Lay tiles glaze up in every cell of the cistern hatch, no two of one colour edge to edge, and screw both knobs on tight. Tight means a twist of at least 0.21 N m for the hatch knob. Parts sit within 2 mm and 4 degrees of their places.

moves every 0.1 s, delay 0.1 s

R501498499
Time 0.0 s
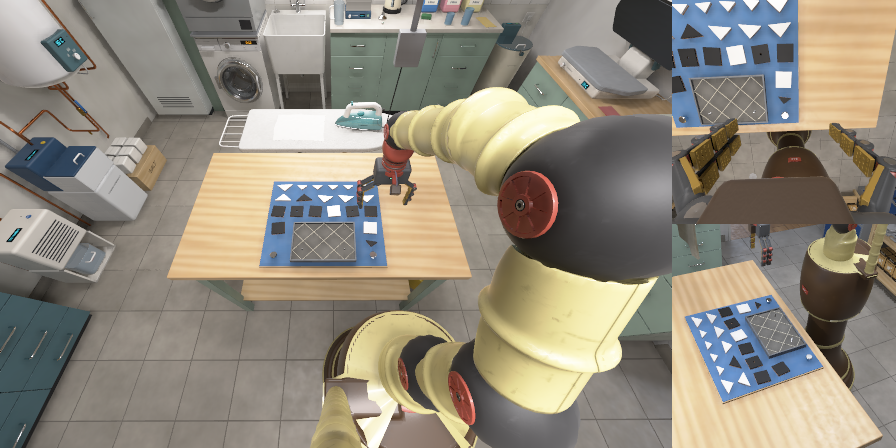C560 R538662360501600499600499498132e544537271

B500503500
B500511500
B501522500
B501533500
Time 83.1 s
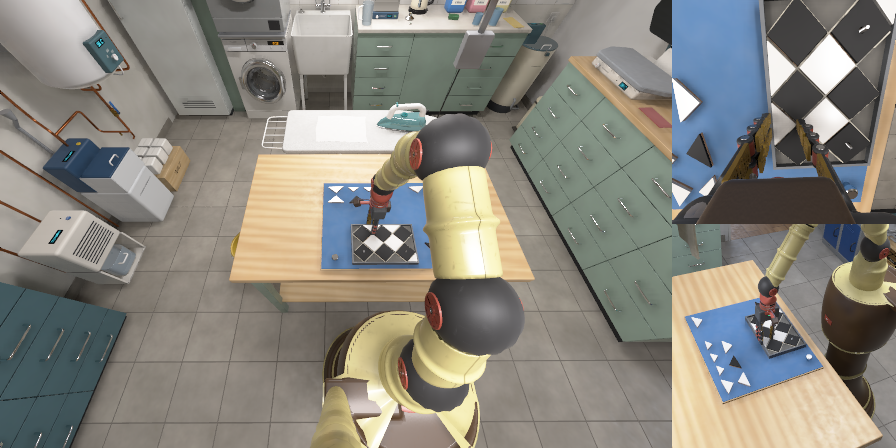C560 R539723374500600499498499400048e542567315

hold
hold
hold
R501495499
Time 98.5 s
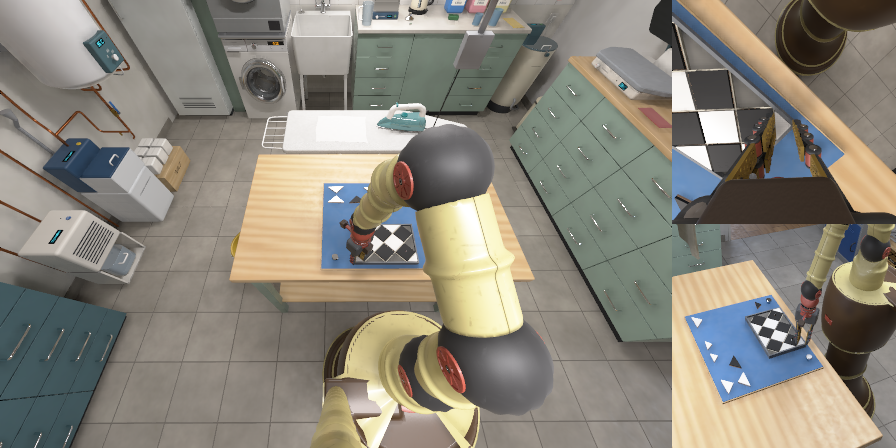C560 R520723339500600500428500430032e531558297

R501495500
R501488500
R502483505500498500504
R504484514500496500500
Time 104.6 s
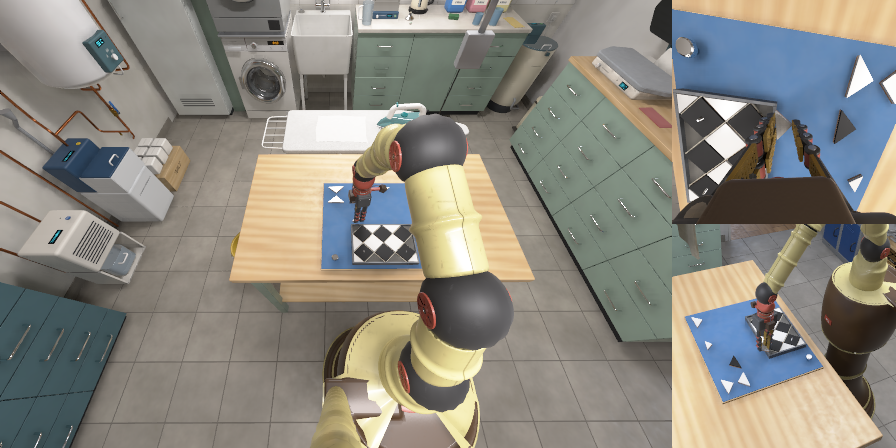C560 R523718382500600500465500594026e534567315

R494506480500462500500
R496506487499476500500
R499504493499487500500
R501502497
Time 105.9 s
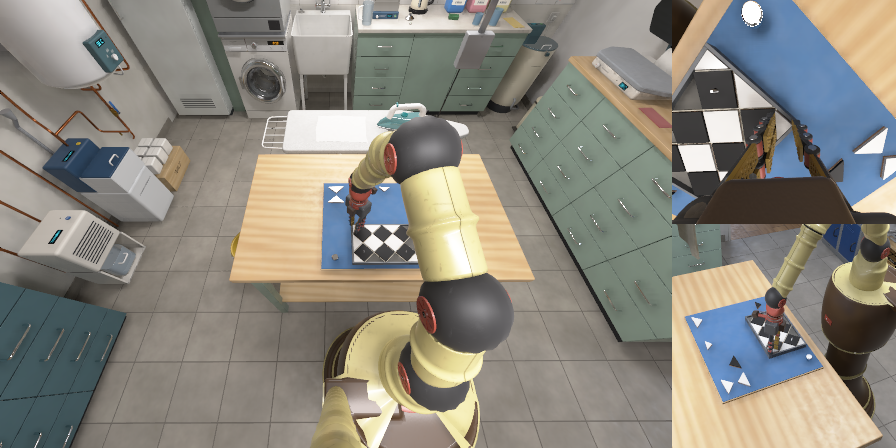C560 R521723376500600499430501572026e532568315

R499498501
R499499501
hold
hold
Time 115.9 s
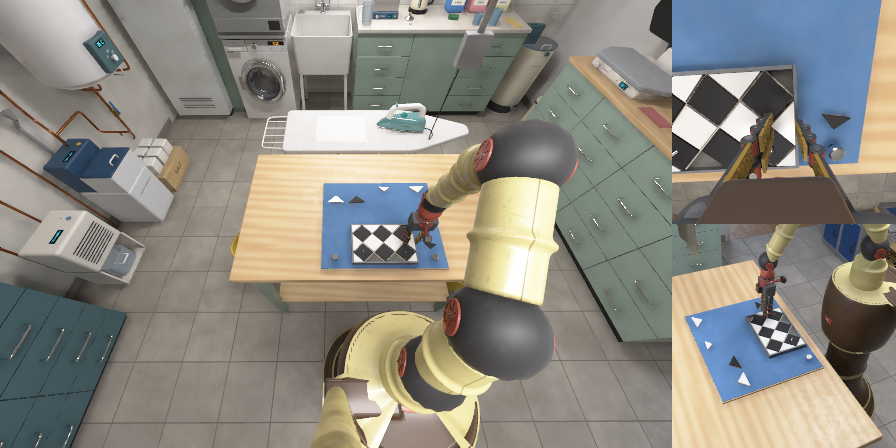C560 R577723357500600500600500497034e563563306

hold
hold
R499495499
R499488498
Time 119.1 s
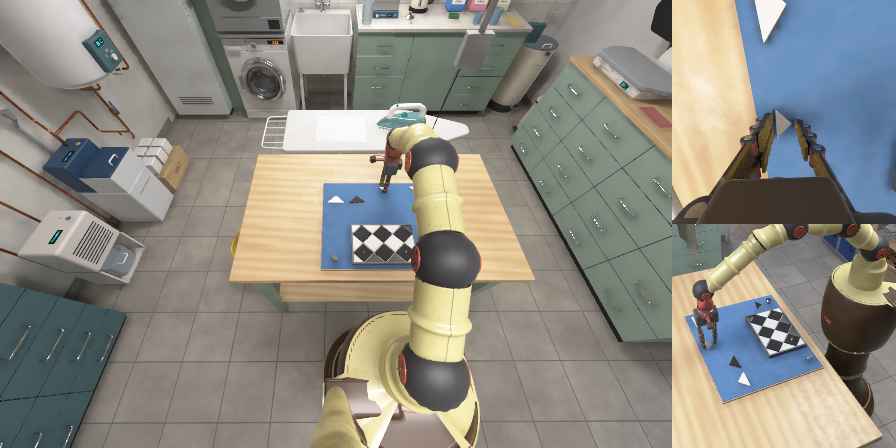C560 R560728431501600499491499400036e553601343

R501499499
hold
hold
hold
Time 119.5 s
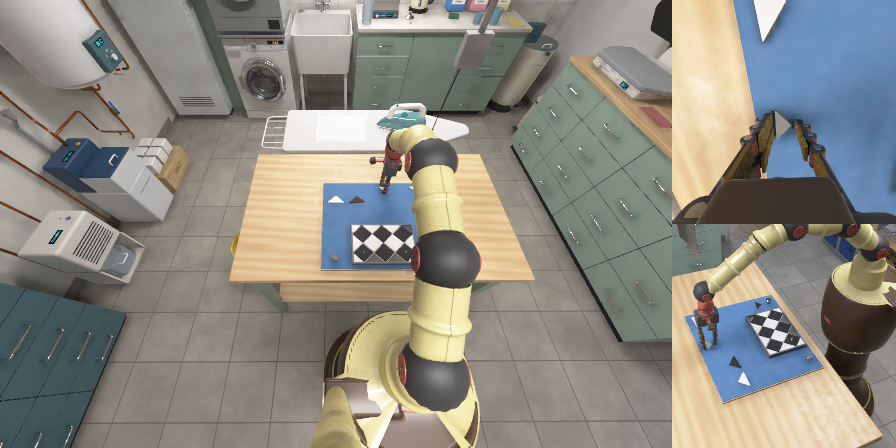C560 R560729431501600500491500400035e553601343

hold
hold
hold
R500496498500500500495
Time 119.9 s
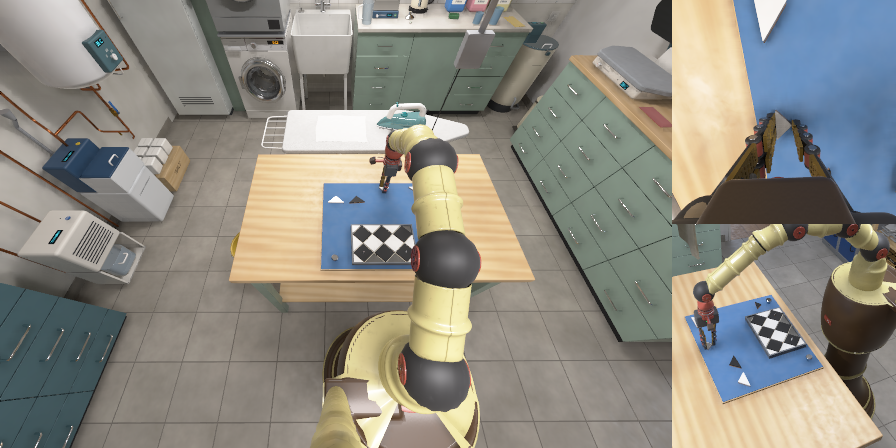C560 R560729431501600500491500400026e553601343

R500488498
R501478497500499500500
R503470492500491500500
R507470483500481500500
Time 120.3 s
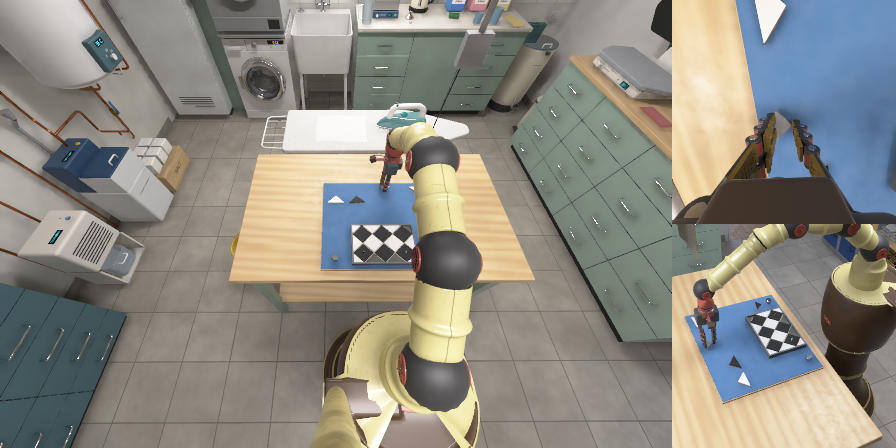C560 R560723430501600500493500400026e553595340

R511480471500467500500
R514492461499455500500
R516499457499448500500
R517499457499447500500
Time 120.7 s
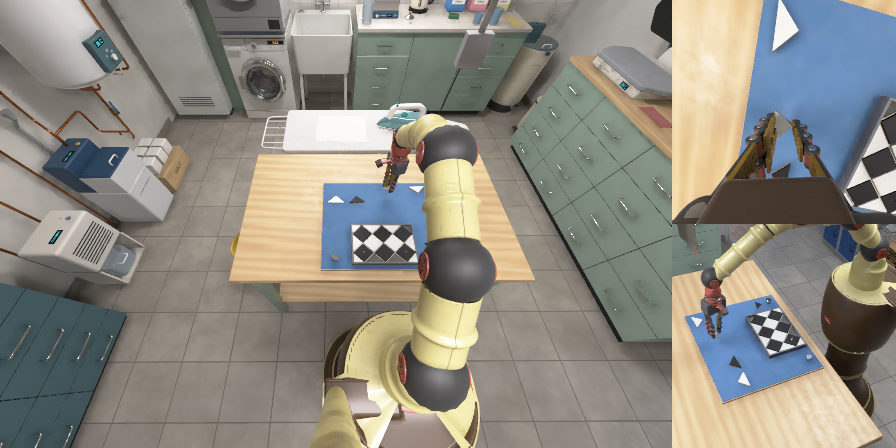C560 R564717419501600501544500410026e555583332

R517499457499447500500
R516499457499447500500
R516498456499447500500
R516498456500447499500
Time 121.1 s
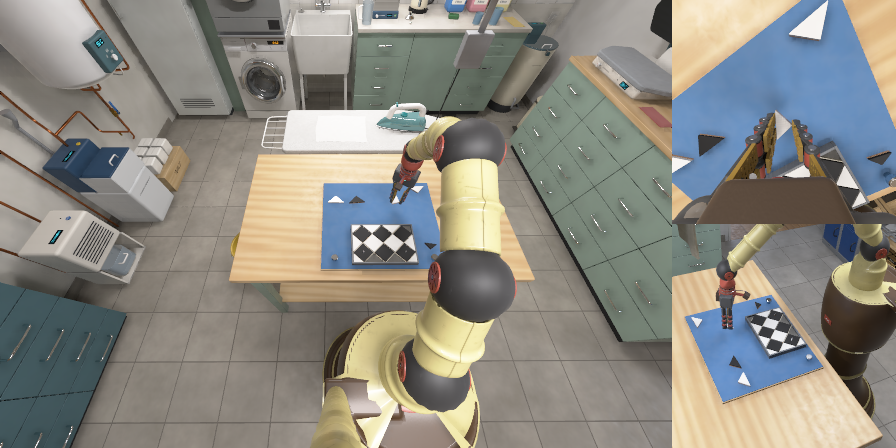C560 R570717401500600501594500465026e559574323

R516499457500447499500
R515500457499447499500
R514502462499452499500
R512506467499459499500
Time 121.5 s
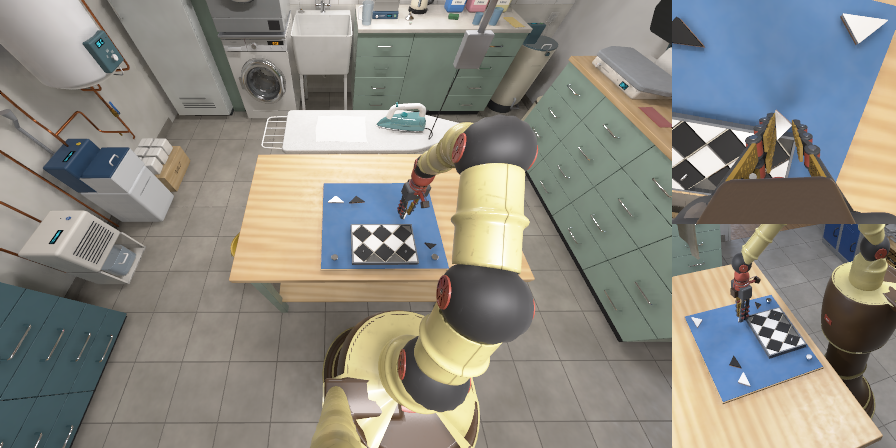C560 R576717384500600500592500539026e562568315

R509508477499472500500
R505508486499483500500
R502504494
R500500497
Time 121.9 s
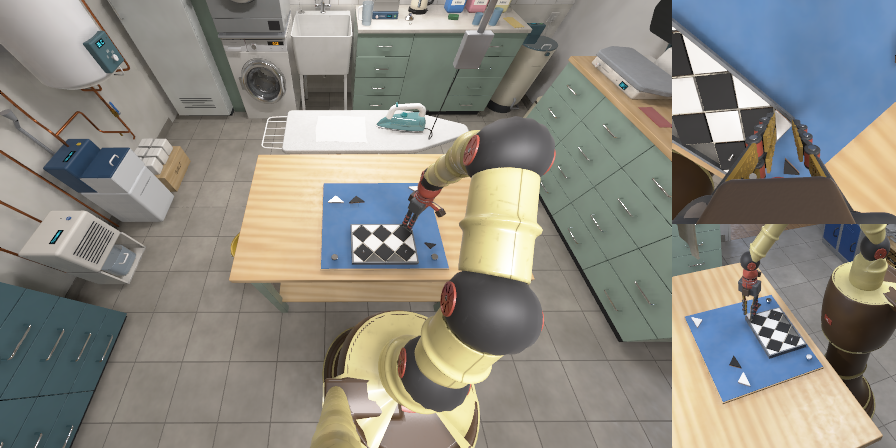C560 R579721376500600500572500569026e563568314

hold
R499498498500499500500
hold
hold
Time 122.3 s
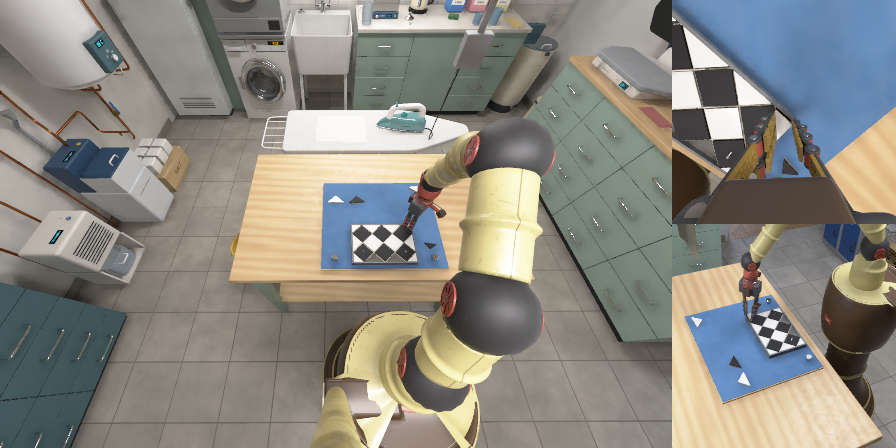C560 R579721375500600499571500570026e563568313

R500501499
R499504499
R499505499
R499504499
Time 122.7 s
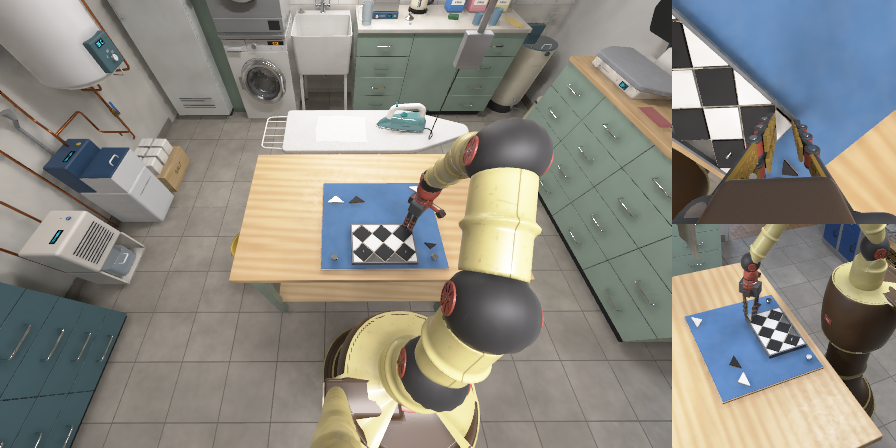C560 R579722375500600499571501570026e563569314

R501501500
R502499501
R502498501
hold
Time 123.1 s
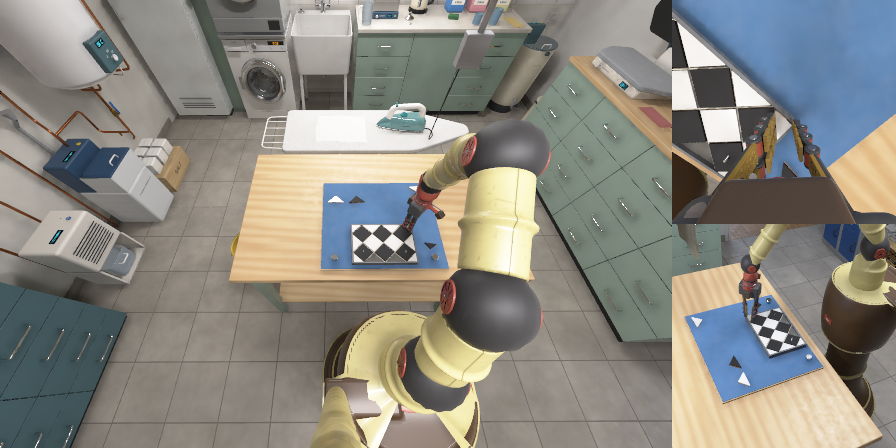C560 R579724376500600499571501570026e564570315

hold
R500498498
R499498498
R500498499
R501498500
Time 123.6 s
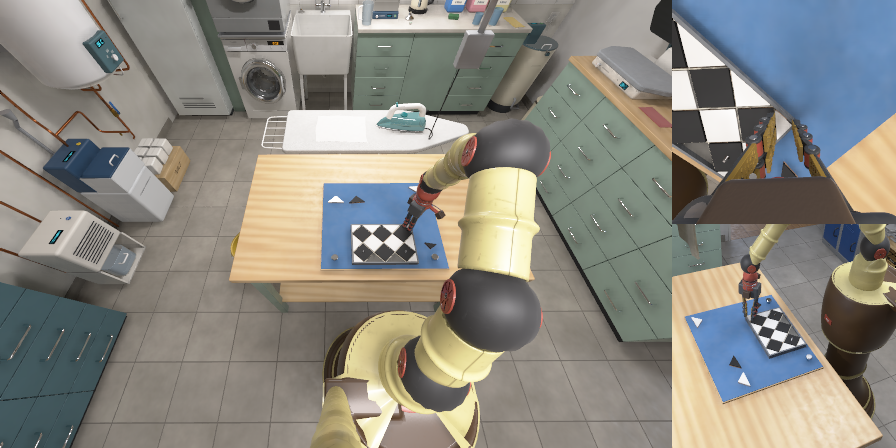C560 R579723375500600499571500570026e564569315

R502499501
hold
R501499500
hold
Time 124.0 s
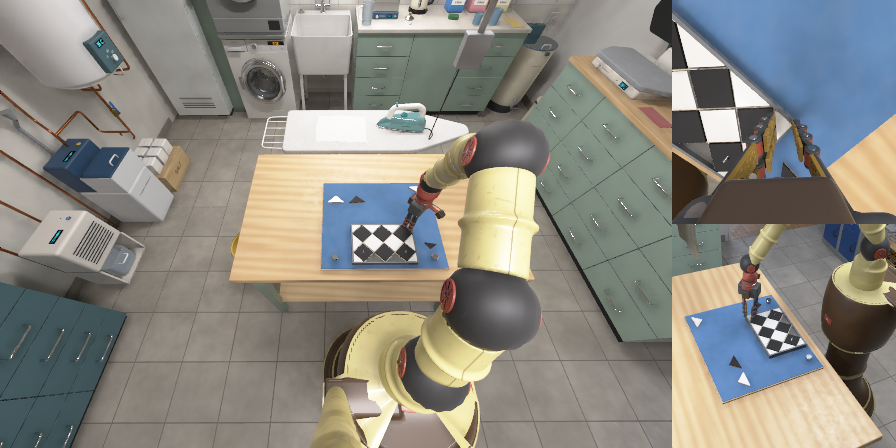C560 R580724376500600499572501570026e564570315

hold
R501499500501500500515
R501499500501500500506
hold
hold
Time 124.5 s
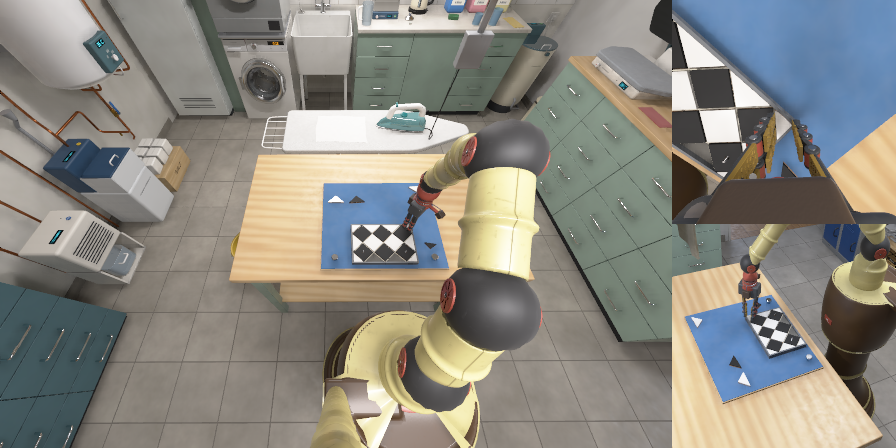C560 R580724376499600499572501570027e564570315

hold
hold
hold
hold
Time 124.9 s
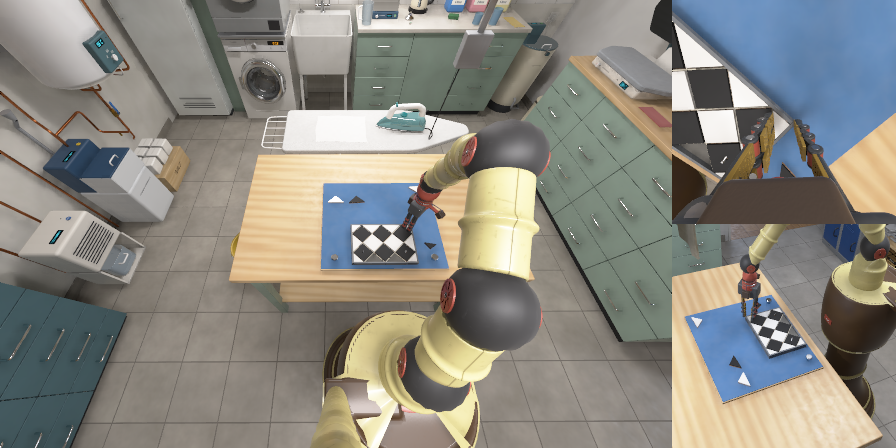C560 R580724376500600500572500570032e564570315

hold
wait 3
R500491498
R500484499500502500517
R502481506500508500500
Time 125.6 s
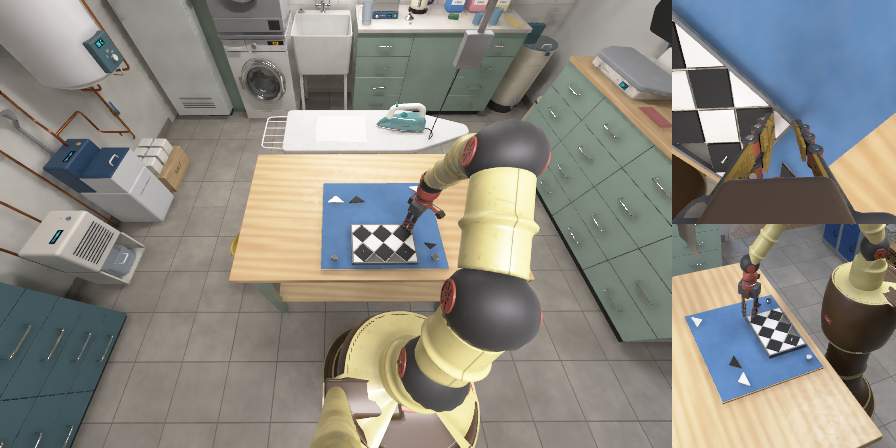C560 R580722376500600500572500570032e563568313

R505485514500517500500
R510491527500531500500
R513497536500543500500
R515499541500549500500
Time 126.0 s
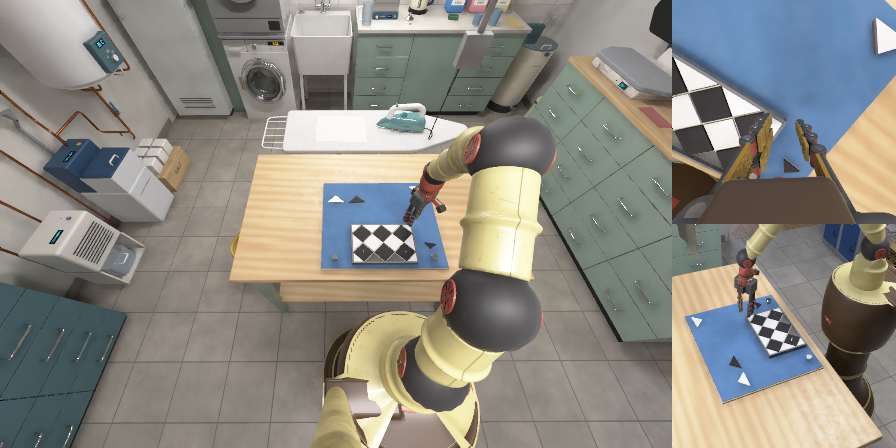C560 R583717384500600500590500543045e565570318

R515498541500550500500
R515497540501550500500
R514497540501550500500
R514498540501550500500
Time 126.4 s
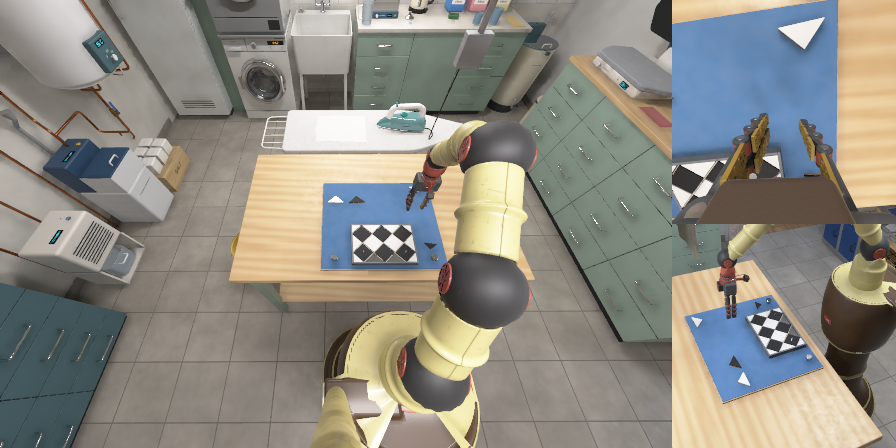C560 R589717401500600499596500473049e568579326

R514498541501550500500
R515498540501550499500
R514499539500549499500
R512502535501544500500
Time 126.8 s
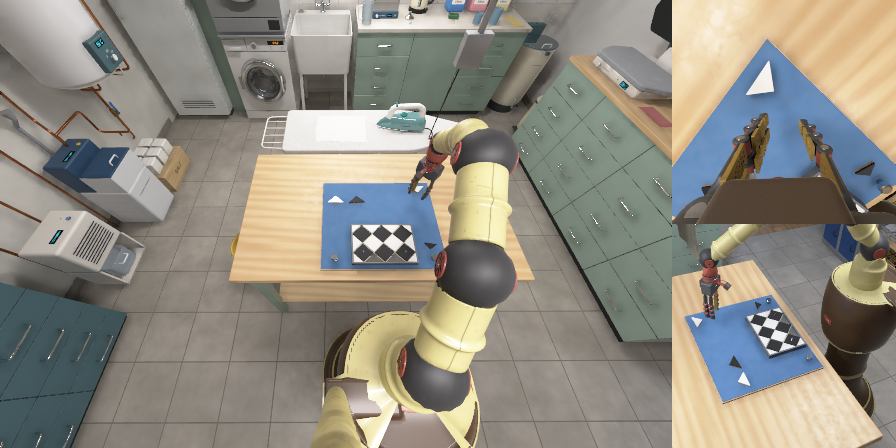C560 R596717418500600499554499416049e571591335

R510507530501538500500
R508509520501527500500
R504508511501516500500
R501504504501507499500
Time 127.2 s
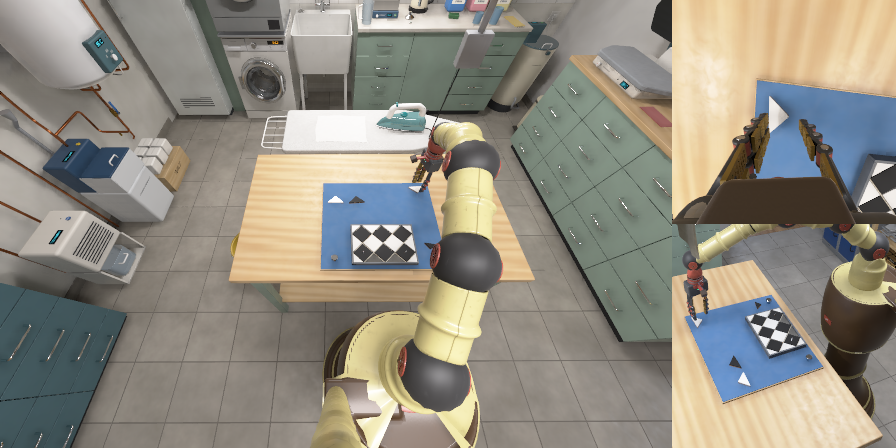C560 R600721429500600498509499400049e574602340

hold
hold
hold
hold
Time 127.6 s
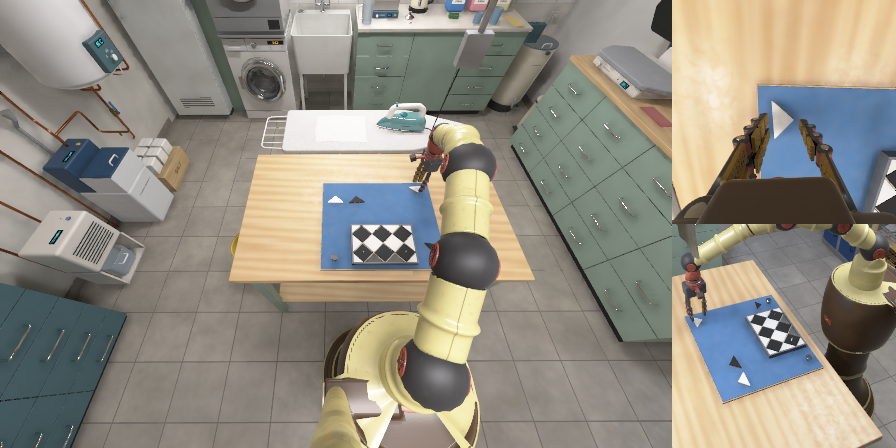C560 R600722430500600499505499400049e574602340

hold
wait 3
R499506499
R499513499
R499515498
